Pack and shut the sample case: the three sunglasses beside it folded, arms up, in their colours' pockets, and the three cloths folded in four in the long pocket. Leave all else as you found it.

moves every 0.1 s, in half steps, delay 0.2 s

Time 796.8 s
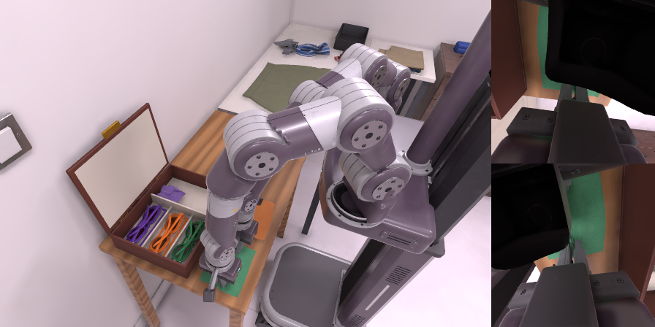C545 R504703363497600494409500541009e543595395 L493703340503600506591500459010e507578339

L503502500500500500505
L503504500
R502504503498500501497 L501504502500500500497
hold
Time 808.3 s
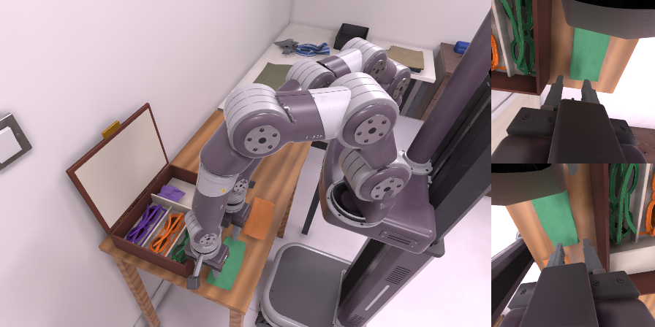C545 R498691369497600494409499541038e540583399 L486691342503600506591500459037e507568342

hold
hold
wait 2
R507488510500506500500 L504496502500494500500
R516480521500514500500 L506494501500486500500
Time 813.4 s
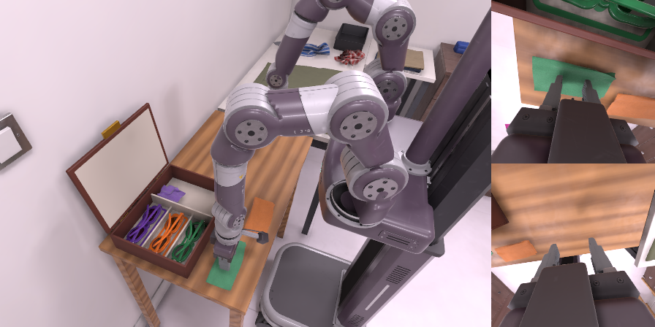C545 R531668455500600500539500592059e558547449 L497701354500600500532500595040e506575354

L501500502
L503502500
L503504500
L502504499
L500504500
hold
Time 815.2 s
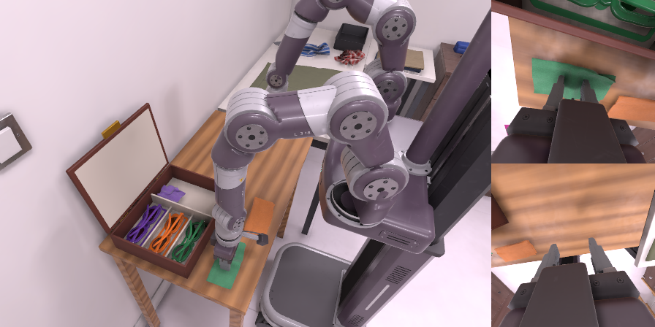C545 R531668455500600500539500592059e557547449 L497703354500600500532500595034e506577354

hold
L502502499500500500497
L502504499
L502502499500500500497
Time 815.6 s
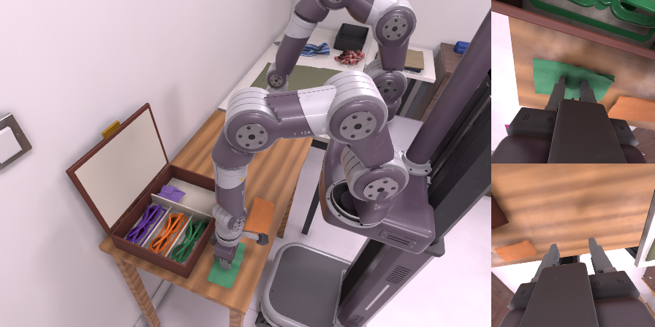C545 R531668455500600500539500592059e557547449 L497703354500600500532500595030e506577354

hold
hold
L503504500
L503504500498500501497
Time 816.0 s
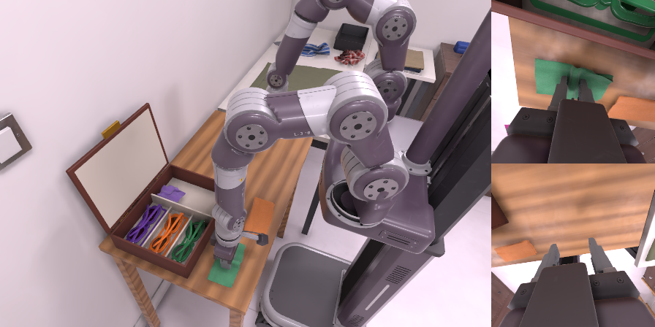C545 R531668455500600500539500592059e557547449 L497703354500600500532500595024e506577354

L502502499
L502502499500500500500
hold
hold
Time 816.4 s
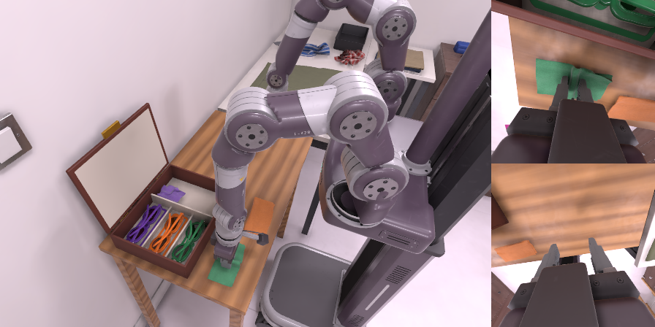C545 R531668455500600500539500592059e557547449 L497703354500600500532500595021e506577354

L502504499
hold
L502502499
hold
hold
hold
L502504499
hold
L502502499
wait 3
L502504499
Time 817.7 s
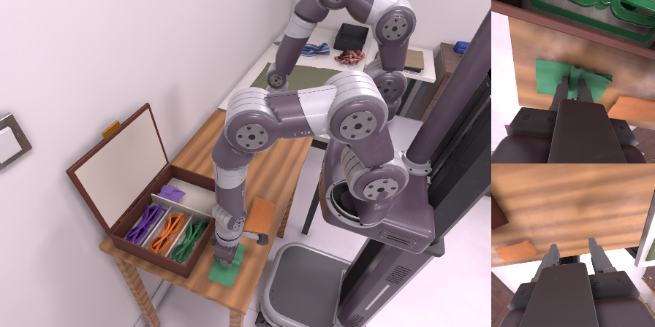C545 R531668455500600500539500592059e557547449 L497703354500600500532500595021e506577354

hold
L502502499
hold
hold
L502504499
hold
L502502499
hold
hold
hold
L502504499
hold
hold
L502502499
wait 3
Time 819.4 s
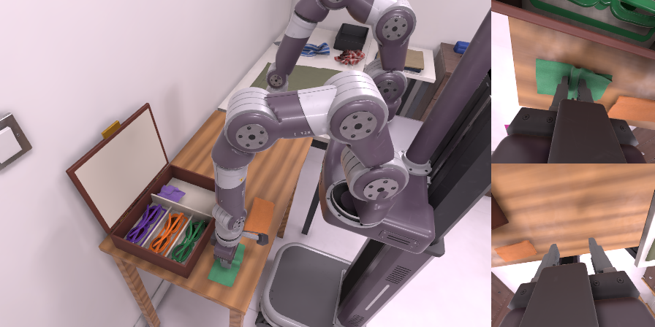C545 R531668455500600500539500592059e557547449 L497703354500600500532500595021e506577354

L502504499
hold
L502502499
hold
hold
L502504499
hold
L502502499
hold
hold
L502504499
hold
L502502499
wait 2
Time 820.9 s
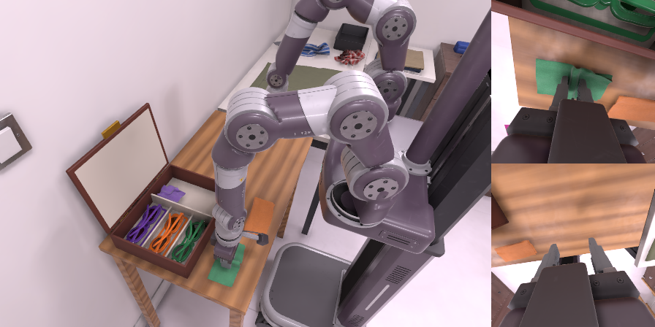C545 R531668455500600500539500592059e557547449 L497703354500600500532500595021e506577354

L502504499500500500496
hold
L502502499500500500497
hold
L502504499498500501497
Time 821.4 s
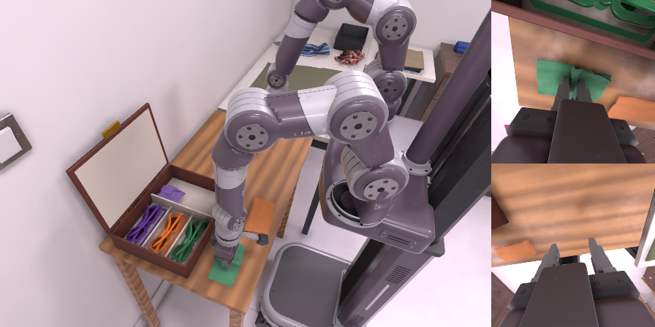C545 R531668455500600500539500592059e557547449 L497703354500600500532500595015e506577354

hold
L503502500
hold
L502502499500500500497
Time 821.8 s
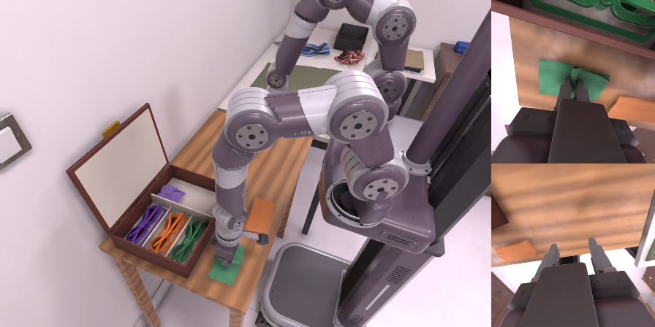C545 R531668455500600500539500592059e557547449 L497703354500600500532501595012e506577354

L502504499
hold
L502502499
L502502499500500500497
hold
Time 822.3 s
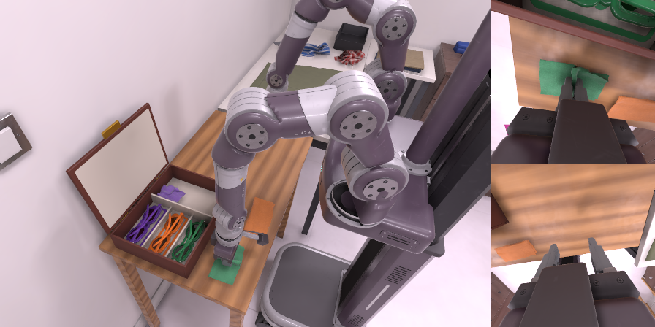C545 R531668455500600500539500592059e557547449 L497703354500600500532500595008e506577354

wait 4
L502498499
hold
L500500500
hold
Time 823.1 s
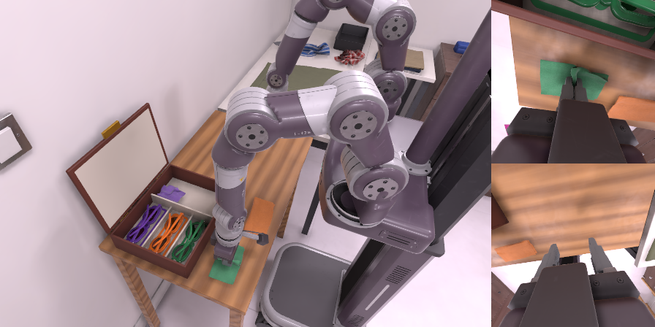C545 R531668455500600500539500592059e558547449 L497703354500600500532500595006e506577354

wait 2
L501494502
L501488502501500502500
L502476503
L504466505e516470501
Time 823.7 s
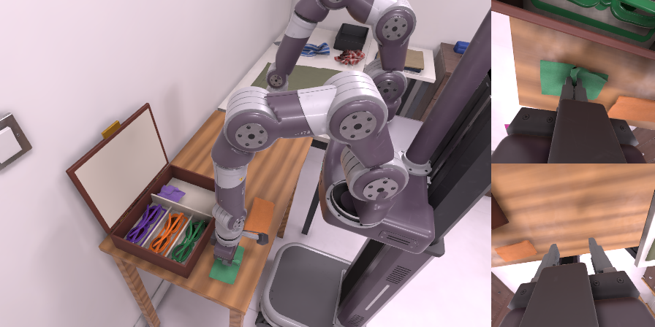C545 R531668455500600500539500592059e558547449 L497703354500600500532500595006e506576354

Re497500500 L506462508e511466504
L506466511
L507474520500500497500e508476514
L512482529e514484522
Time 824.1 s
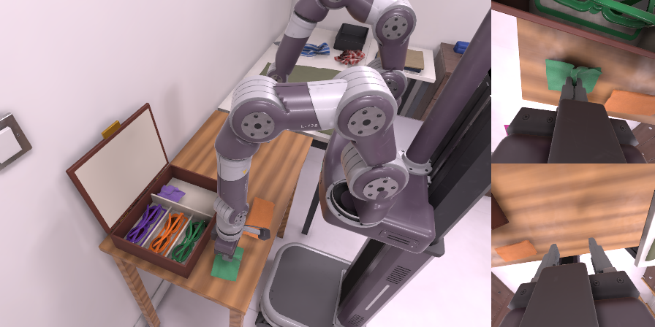C545 R531668455500600500539500592059e557547449 L498697355499600500532500595006e508570354

L517488532
R503498500 L515490534
L512490533500502500500
L508484531
